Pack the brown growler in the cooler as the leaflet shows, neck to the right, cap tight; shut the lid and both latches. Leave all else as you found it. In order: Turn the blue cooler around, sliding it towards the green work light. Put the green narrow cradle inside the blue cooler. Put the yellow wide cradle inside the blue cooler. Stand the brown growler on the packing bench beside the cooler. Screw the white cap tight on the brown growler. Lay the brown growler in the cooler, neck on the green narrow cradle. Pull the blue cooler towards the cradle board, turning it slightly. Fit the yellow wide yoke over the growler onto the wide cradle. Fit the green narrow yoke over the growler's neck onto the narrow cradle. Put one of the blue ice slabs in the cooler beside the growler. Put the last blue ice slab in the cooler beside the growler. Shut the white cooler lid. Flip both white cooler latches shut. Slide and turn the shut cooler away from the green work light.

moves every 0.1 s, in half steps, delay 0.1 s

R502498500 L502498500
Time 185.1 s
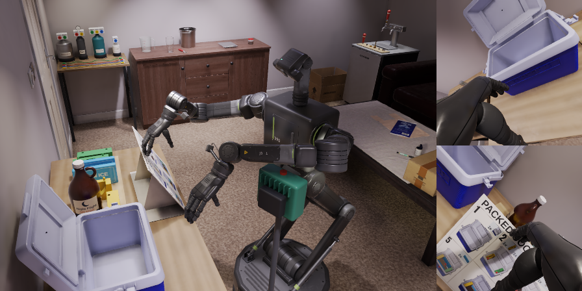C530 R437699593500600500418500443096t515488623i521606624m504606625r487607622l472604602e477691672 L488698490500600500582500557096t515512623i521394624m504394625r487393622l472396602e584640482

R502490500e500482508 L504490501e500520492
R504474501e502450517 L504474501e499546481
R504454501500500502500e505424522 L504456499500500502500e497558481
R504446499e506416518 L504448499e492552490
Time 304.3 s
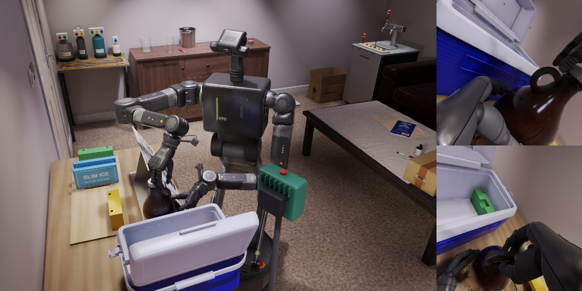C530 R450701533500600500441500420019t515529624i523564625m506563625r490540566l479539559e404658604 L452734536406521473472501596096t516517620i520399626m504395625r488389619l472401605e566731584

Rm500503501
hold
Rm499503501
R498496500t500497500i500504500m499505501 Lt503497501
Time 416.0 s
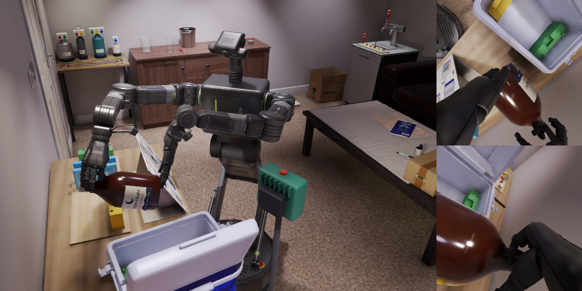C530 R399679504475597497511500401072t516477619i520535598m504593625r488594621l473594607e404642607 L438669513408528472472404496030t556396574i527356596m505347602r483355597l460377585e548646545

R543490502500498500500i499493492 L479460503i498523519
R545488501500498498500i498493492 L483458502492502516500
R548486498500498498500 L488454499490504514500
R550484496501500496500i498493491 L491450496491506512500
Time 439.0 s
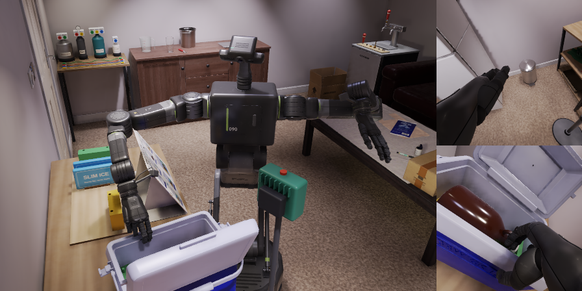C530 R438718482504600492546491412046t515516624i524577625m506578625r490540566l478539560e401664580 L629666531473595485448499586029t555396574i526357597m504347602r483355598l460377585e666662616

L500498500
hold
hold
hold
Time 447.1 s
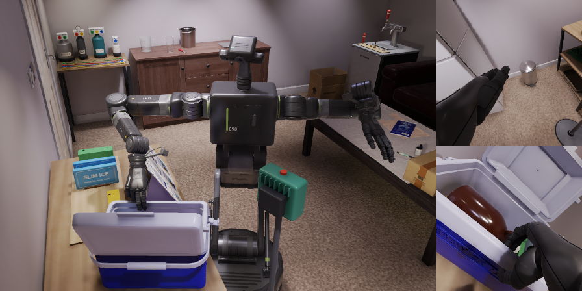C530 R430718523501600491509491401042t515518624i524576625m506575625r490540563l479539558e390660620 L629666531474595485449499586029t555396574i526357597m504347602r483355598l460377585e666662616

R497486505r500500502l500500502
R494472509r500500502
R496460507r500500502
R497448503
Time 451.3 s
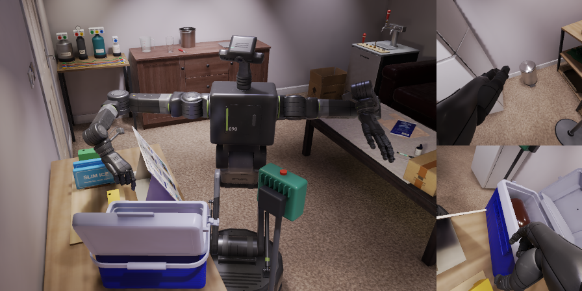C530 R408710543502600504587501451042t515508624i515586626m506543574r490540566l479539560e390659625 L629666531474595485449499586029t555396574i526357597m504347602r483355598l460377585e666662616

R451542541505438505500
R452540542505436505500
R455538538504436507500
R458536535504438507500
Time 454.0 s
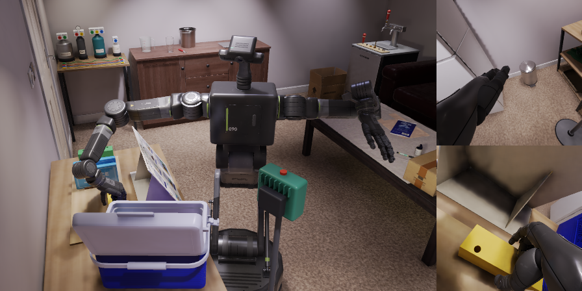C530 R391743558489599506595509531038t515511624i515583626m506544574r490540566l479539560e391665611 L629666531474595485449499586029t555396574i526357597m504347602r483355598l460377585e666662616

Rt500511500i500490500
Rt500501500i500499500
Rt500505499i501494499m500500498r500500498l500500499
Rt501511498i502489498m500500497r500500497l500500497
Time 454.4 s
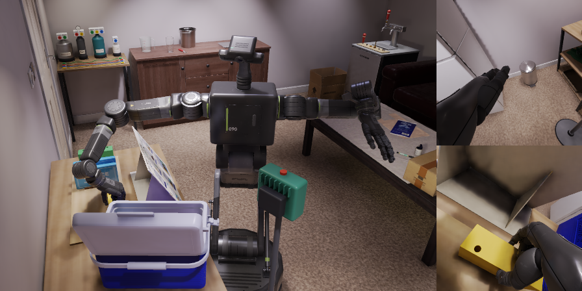C530 R391743558489599506595509531030t515516624i515579626m506544574r490540566l479539560e391665611 L629666531474595485449499586029t555396574i526357597m504347602r483355598l460377585e666662616

Rt501514498i501486498m500500497
Rt501515498i501485498m500500497r500500497l501500497
Rm500500497r500500497l501501497
Rm500500497
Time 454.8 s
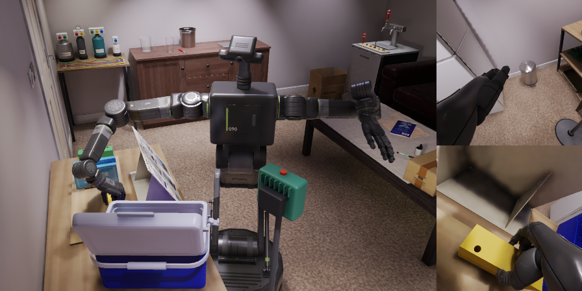C530 R391743558489599506595509531028t515517624i515577625m506544569r490540561l479540555e391665611 L629666531474595485449499586029t555396574i526357597m504347602r483355598l460377585e666662616

R500490498m500500497r500500497l500500498
R500478498m500500497l500500498
R500452498m500500497r500501497l500500498
R500426498
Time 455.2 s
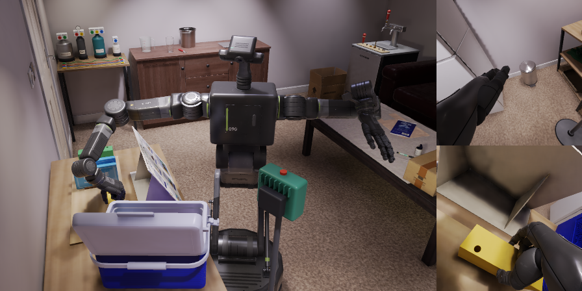C530 R391739558489599506594509532028t515517624i515577625m506544566r490540559l479540553e391664613 L629666531474595485449499586029t555396574i526357597m504347602r483355598l460377585e666662616

R500400494502506500500m500500497l500501498
R497390487506516500500m500501498r499501498
R491388477509534498500
R486390466513550497500
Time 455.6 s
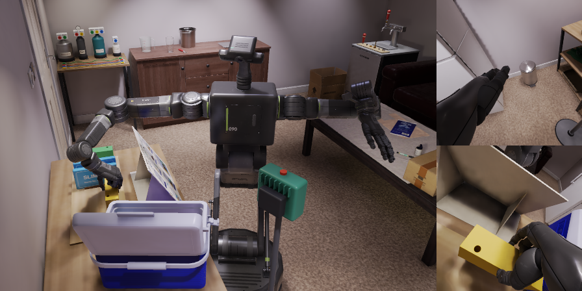C530 R390715555491599511598507516028t515517624i515577625m506545563r490541556l479541551e390661614 L629666531474595485449499586029t555396574i526357597m504347602r483355598l460377585e666662616

R487396460515558498500m500501499r500502499l500501500
R495402455515558500500
R510414451510560502500
R526428447507560506500
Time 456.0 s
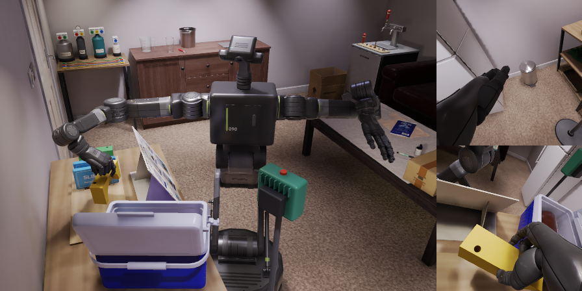C530 R389698548497598521598507481029t515517624i515577625m506545562r490543556l478542551e391660609 L629666531474595485449499586029t555396574i526357597m504347602r483355598l460377585e666662616

R542442440504560509500e500486494
R555452435503560511500e500486494
R562458433503560513500e502490490
R564460432502562515500e502492484
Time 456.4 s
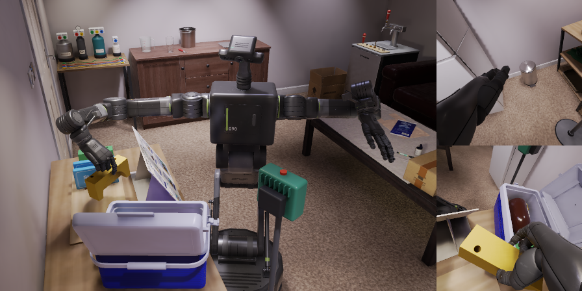C530 R399687535500597524580515442029t515517624i515577625m506545562r490543556l478542551e391657607 L629666531474595485449499586029t555396574i526357597m504347602r483355598l460377585e666662616

R564458432500560515500e504488476
R564460432501560513500e508488469
R565464436501560511500e507488463
R568470443501562511500e514484462
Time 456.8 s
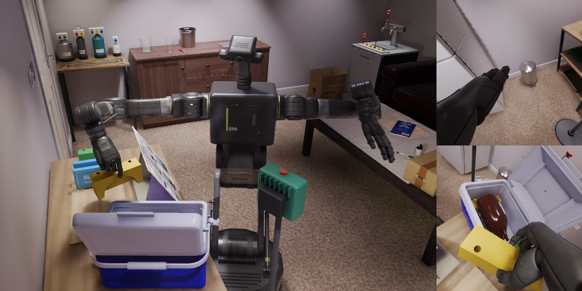C530 R412679522501597525548522415029t515517624i515577625m506545562r490543556l478542551e393655600 L629666531474595485449499586029t555396574i526357597m504347602r483355598l460377585e666662616

R570478450502562507500
R571486456503562505500
R571494464502562500500
R572498468502562499500
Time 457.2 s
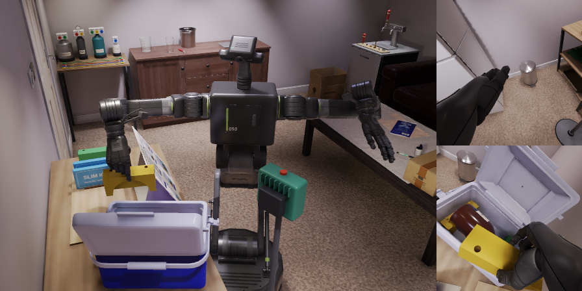C530 R427676513508596525507525403029t515517624i515577625m506545562r490543556l478542551e396652592 L629666531474595485449499586029t555396574i526357597m504347602r483355598l460377585e666662616

R573502471502562499500
R575502471502562499500
R575502471500564498500e530480446
R575502471502564499500e538474439
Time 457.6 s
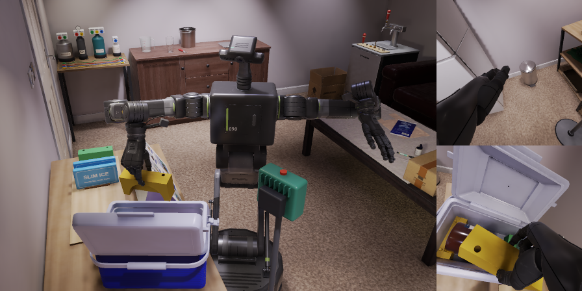C530 R443677507519596520466526410029t515517624i515577625m506545562r490543556l478542551e401650582 L629666531474595485449499586029t555396574i526357597m504347602r483355598l460377585e666662616

R575502471502564499500
R575502473502562499500
R573504473502562499500
R570508474502562500500
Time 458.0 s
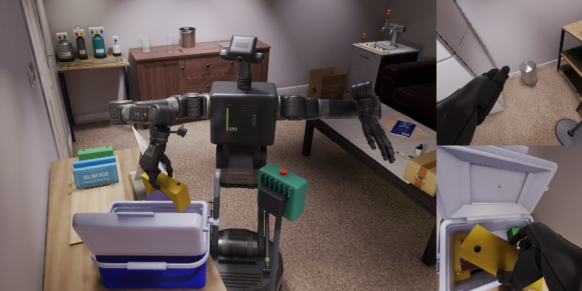C530 R459677501527596512431528433029t515517624i515577625m506545562r490543556l478542551e411645568 L629666531474595485449499586029t555396574i526357597m504347602r483355598l460377585e666662616

R565516479500562502500e562476443
R557524485499562504500e563458454
R550532490498562508500e567444461
R543538492500560510500e570444466
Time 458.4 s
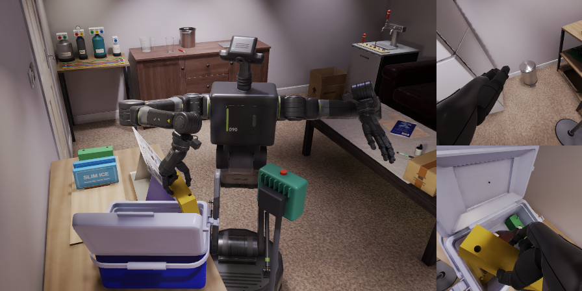C530 R471682497526596500408525469029t515517624i515577625m506545562r490543556l478542551e424638558 L629666531474595485449499586029t555396574i526357597m504347602r483355598l460377585e666662616

R534540494500554510500e567454471
R526534496498546508500e558472475
R515522500499530506500e539486483
R506508501
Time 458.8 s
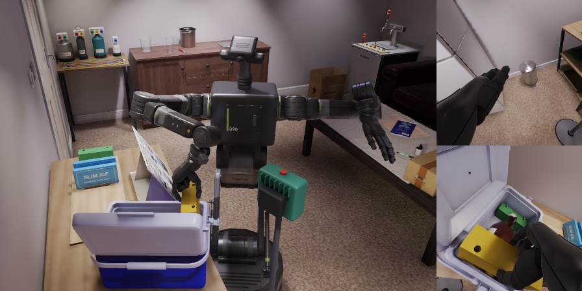C530 R477690496518598491402518501029t515517624i515577625m506545562r490543556l478542551e436631553 L630666531473595486449499586029t555396574i526357597m504347602r483355598l460377585e666662616

hold
hold
hold
hold
hold
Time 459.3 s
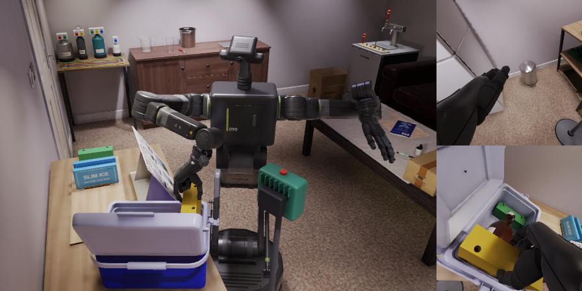C530 R477690496518598492402519500029t515517624i515577625m506545562r490543556l478542551e436631553 L629666531473595485449499586029t555396574i526357597m504347602r483355598l460377585e666662616

R498498501
R495498503
hold
hold
hold
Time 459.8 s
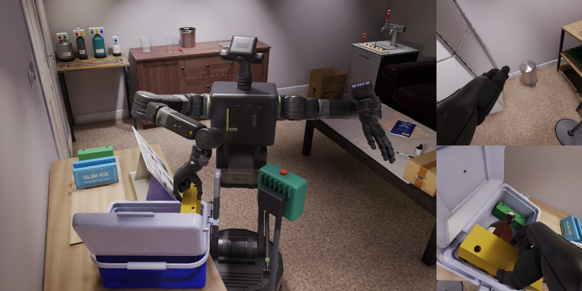C530 R477690496518598492402519500029t515517624i515577625m506545562r490543556l478542551e436631553 L629666531473595485449499586029t555396574i526357597m504347602r483355598l460377585e666662616

R494506499502502500500
R489516495
R491536496
R497552497
R502562500
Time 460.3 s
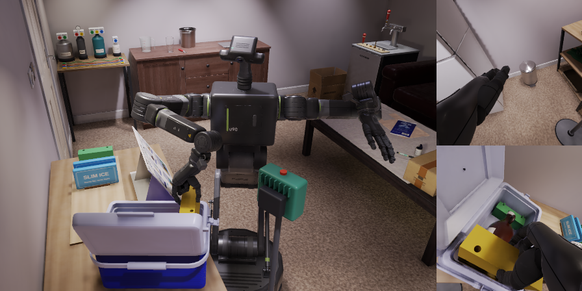C530 R476695495518598492402518501029t515517624i515577625m506545562r490543556l478542551e436635552 L629666531473595485449499586029t555396574i526357597m504347602r483355598l460377585e666662616

R504560499
R502556500e507522489
R500550500
R500542502t502515498
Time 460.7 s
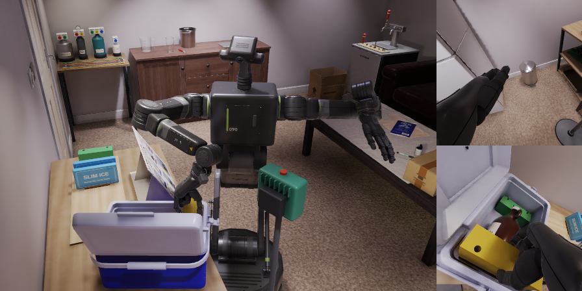C530 R477708495518598492402518501029t515517624i515577625m506545562r490543556l478542551e436640550 L629666531473595485449499586029t555396574i526357597m504347602r483355598l460377585e666662616

R500536502
R500528502
R500522502
R498510500
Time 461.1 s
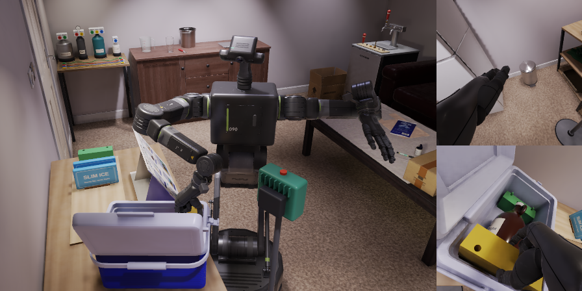C530 R477714495518598492402518501029t516517624i515577626m506545562r490543556l478542551e437643549 L629666531473595485449499586029t555396574i526357597m504347602r483355598l460377585e666662616

hold
hold
hold
R497500503
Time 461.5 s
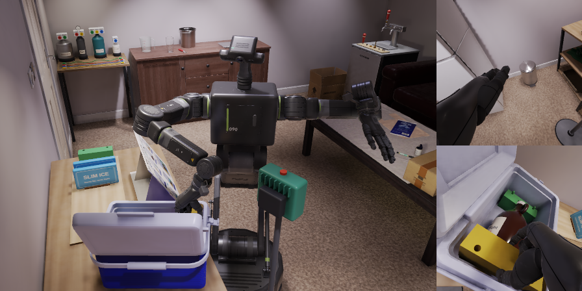C530 R477715495518598492402518501029t516517624i515577626m506545562r490543556l478542551e437644548 L629666531473595485449499586029t555396574i526357597m504347602r483355598l460377585e666662616

R497504503
R497508503
R498510501
R498510501
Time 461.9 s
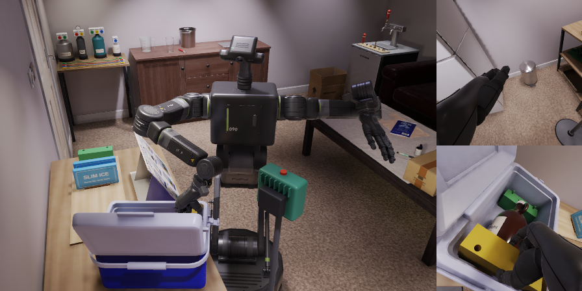C530 R477717495518598492402518501029t516517624i515577626m506545562r490543556l478542551e437645548 L629666531473595485449499586029t555396574i526357597m504347602r483355598l460377585e666662616

R498508501
hold
Rt499515497
hold
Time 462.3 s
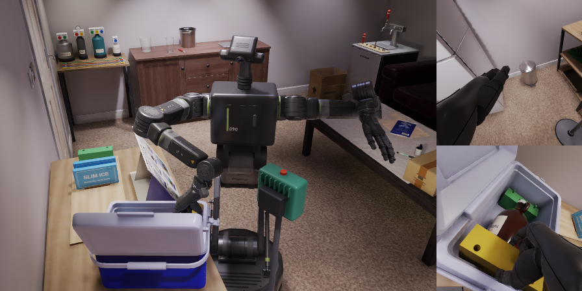C530 R477718495518598492402518501029t517517624i515577626m506545562r490543556l478542551e437645548 L629666531473595485449499586029t555396574i526357597m504347602r483355598l460377585e666662616

hold
R498498501
R498496501
R500494502501498502500
R500494502501498504500
hold
R500496500499500506500
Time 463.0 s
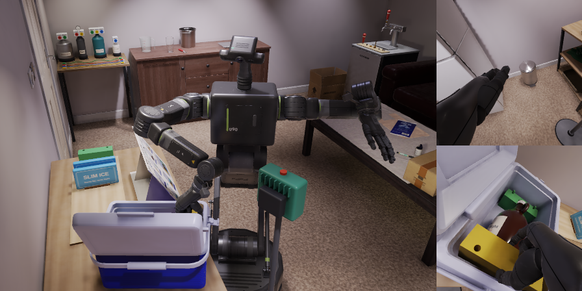C530 R477717495516598493401517501029t516517624i515577626m506545562r490543556l478542551e438645548 L629666531473595485449499586029t555396574i526357597m504347602r483355598l460377585e666662616

R500496500499500506500
R500498500500498506500
R500498502
hold
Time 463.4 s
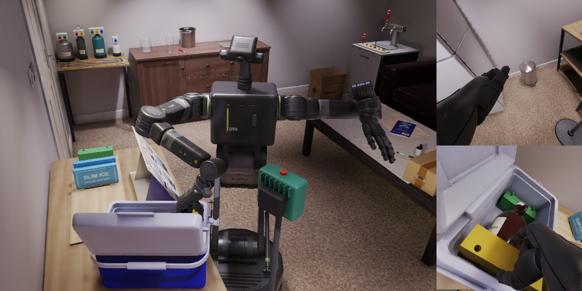C530 R477717495513599493401513500028t516517624i515577626m506545562r490543556l478542551e439644547 L629666531473595485449499586029t555396574i526357597m504347602r483355598l460377585e666662616

hold
hold
R498498501499498498500
hold
R498498501500498498500
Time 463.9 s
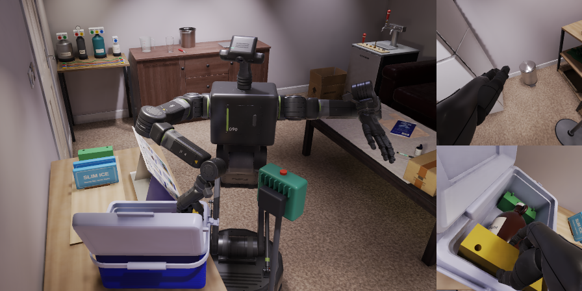C530 R477717495515599493401515499029t516517624i515577626m506545562r490543556l478542551e438644548 L629666531473595485449499586029t555396574i526357597m504347602r483355598l460377585e666662616

R498500500
R498502500
R498504501
R498508501
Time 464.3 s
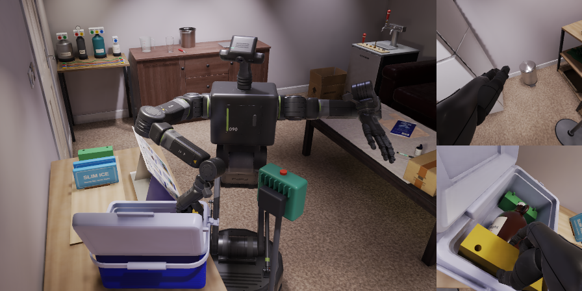C530 R477717495515599493401515499028t516518624i515577626m506545562r490543556l478542551e438645548 L629666531473595485449499586029t555396574i526357597m504347602r483355598l460377585e666662616

R498508501
R498508501
Rt499514498
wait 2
R498500500
hold
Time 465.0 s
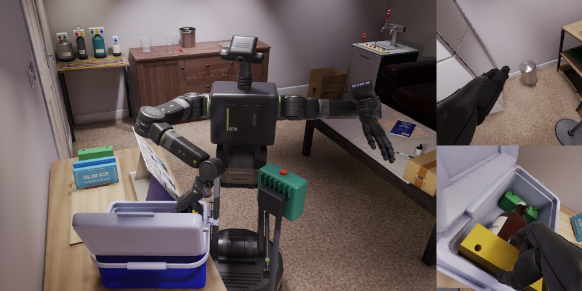C530 R477717495515599493401515499029t516517624i515577626m506545562r490543556l478542551e438645548 L629666531473595485449499586029t555396574i526357597m504347602r483355598l460377585e666662616

hold
hold
R498498501
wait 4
R498500500500500500500t500507499i501493499
Rt499500500i500500501
Rt500499500i500501500
Rt500498500i500501500
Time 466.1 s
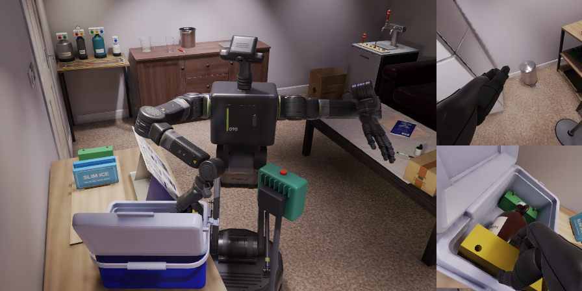C530 R477717495515599493401515499030t515516624i515579626m506545562r490543556l478542551e438645548 L629666531473595485449499586029t555396574i526357597m504347602r483355598l460377585e666662616

Rt500497500i500502499
Rt500496500i500503500
Rt500495500i500503500
Rt500494500
Rt501493500i500501500
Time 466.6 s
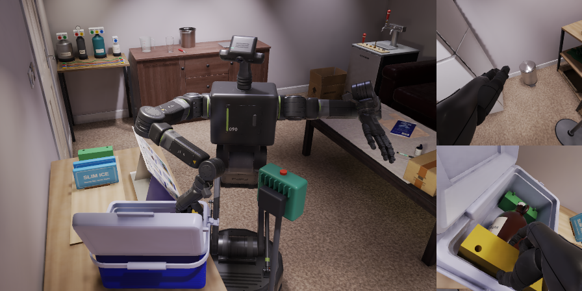C530 R477717495515599493401515499033t515515624i515582626m506545562r490543556l478542551e438645548 L629666531474595485449499586029t555396574i526357597m504347602r483355598l460377585e666662616

Rt501493500
Rt501492500
hold
R502498500t501492500
R501494502t501491500
R501488502
R502478500t500491500
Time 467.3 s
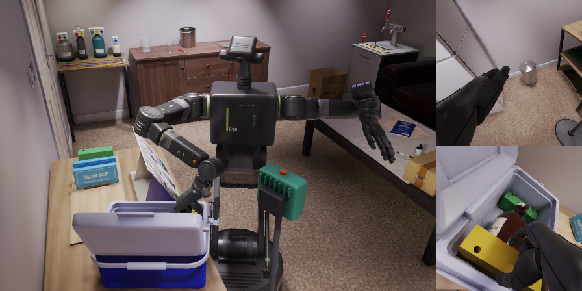C530 R476716495515599493401515499036t516513624i515582626m506545562r490543556l478542551e438644548 L629666531474595485449499586029t555396574i526357597m504347602r483355598l460377585e666662616

R500462500
R496446501
R491440502
R489444501t499503500m500499505r500498504l500499501
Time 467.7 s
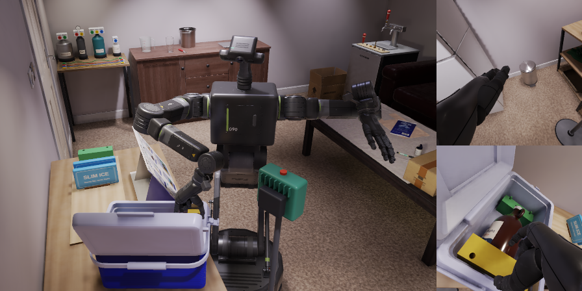C530 R476706495515599493401515499043t515505624i515582626m506545563r490543556l478542551e437640549 L630666531473595485449499586029t555396574i526357597m504347602r483355598l460377585e666662616

R491460502t499506500m500498507l501498505
R494480500t500506500m500499508r500498507l500499504
Rm500500506r500500504l500499503
Rm500500505r500500504l500500502
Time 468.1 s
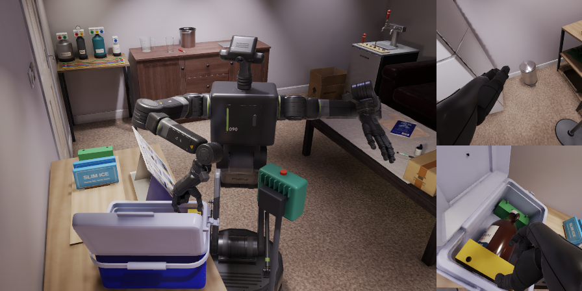C530 R475702495515599493401515499037t515511624i515582626m506544571r490541562l478540555e436638550 L629666531474595485449499586029t555396574i526357597m504347602r483355598l460377585e666662616

Rt500501500r500500502
R498496501498496500500t500497500i501504500r500500502l501500502
R491480504500484500500t500496500r500500502
R483460504504470499500i500503500l500500502e479476519
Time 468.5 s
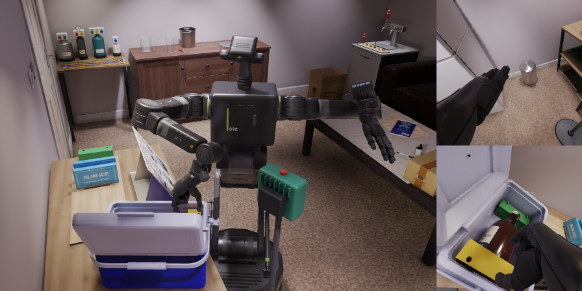C530 R475701495515599494401515495040t515509624i515585626m506544574r490541565l479540558e435637551 L629666531473595486449499586029t555396574i526357597m504347602r483355598l460377585e666662616

R470446505506456501500r500499501e468466531
R458444504508448502500
R450450502508442502500
R444458501507440504500l501499501
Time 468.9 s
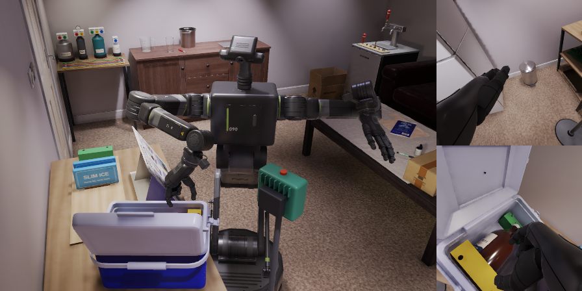C530 R466689496514599505411515457042t515507624i515586626m506544574r490540566l478540559e427632558 L629666531473595485449499586029t555396574i526357597m504347602r483355598l460377585e666662616

R440466500505440503500
R440470501505442505500
R436476501505442505500e451502548
R436480501504440507500
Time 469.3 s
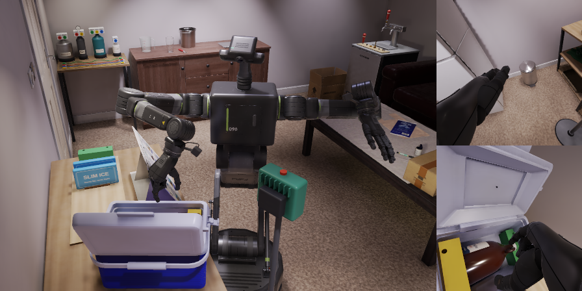C530 R455684496508599512431514429042t515507624i515586626m506544574r490540566l479539560e416632568 L629666531473595485449499586029t555396574i526357597m504347602r483355598l460377585e666662616

R434482500504440507500
R434486500504440507500
R434490500502442507500
R434492500502440507500
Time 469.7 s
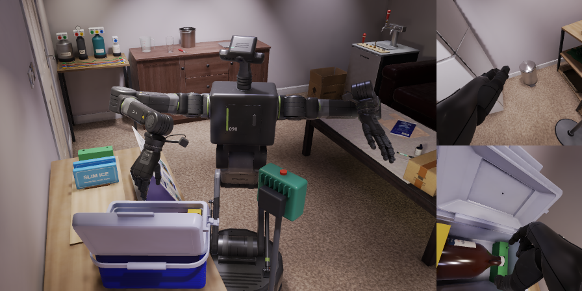C530 R442681496497599516466514407042t515507624i515586626m506544574r490540566l479539560e407636577 L629666531473595485449499586029t555396574i526357597m504347602r483355598l460377585e666662616

R434494502500440508500
R435498502500442508500e471518542
R435502504500442508500e476514537
R435502502500440508500
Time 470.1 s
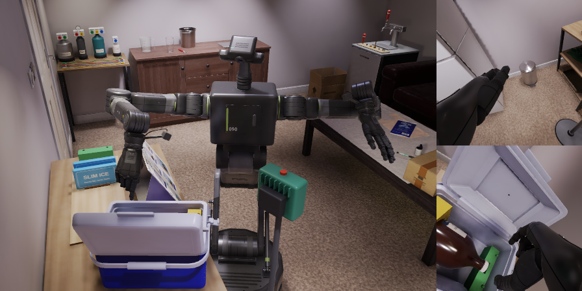C530 R428681496485598512505513401042t515507624i515586626m506544574r490540566l479539560e401640585 L629666531474595485449499586029t555396574i526357597m504347602r483355598l460377585e666662616

R437508505498440508500
R439510505496440507500
R440516508496440507500
R442520508496440507500
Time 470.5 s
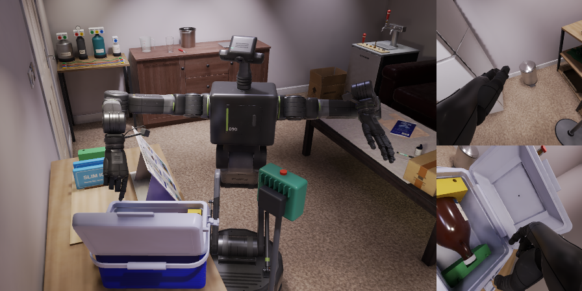C530 R414683497476597501549513414042t515507624i515586626m506544574r490540566l479539560e397645590 L629666531474595485449499586029t555396574i526357597m504347602r483355598l460377585e666662616

R448526510495440505500
R452532511495440505500
R464536514495448505500
R476534513495460503500
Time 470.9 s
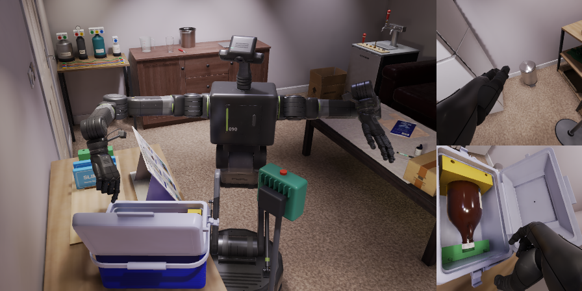C530 R405690499476596488577512438042t515507624i515586626m506544574r490540566l479539560e396650593 L629666531474595485449499586029t555396574i526357597m504347602r483355598l460377585e666662616

R487522509498476501500
hold
hold
hold
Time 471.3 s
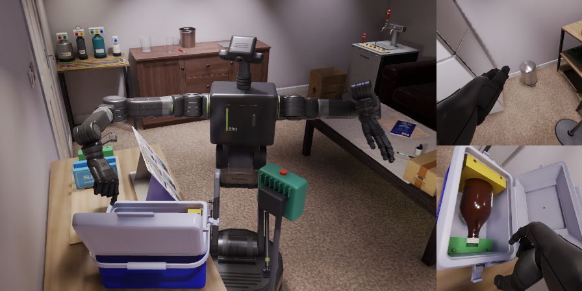C530 R404692500476596485582512443042t515507624i515586626m506544574r490540566l479539560e395651593 L629666531474595485449499586029t555396574i526357597m504347602r483355598l460377585e666662616

hold
hold
R502500499
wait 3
B498499497
